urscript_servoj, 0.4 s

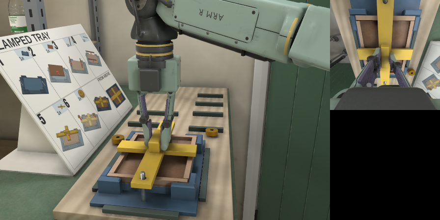R joints -40 105 78 90 75 101 58, 754 -65 89, 0 -1 -100, 93 -36 0, 19. Torso joints 586. Base. Camera 839 457 326, -18 -93 -33, -98 20 -2
servoj([-0.6981, 1.8286, 1.3624, 1.5631, 1.3030, 1.7653, 1.0200])
rq_move(214)
set_torso([0.586])
set_base([0.000, 0.000, 0.0000])

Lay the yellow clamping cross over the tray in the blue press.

servoj([-0.6998, 1.8225, 1.3682, 1.5694, 1.3082, 1.7584, 1.0183])
rq_move(255)
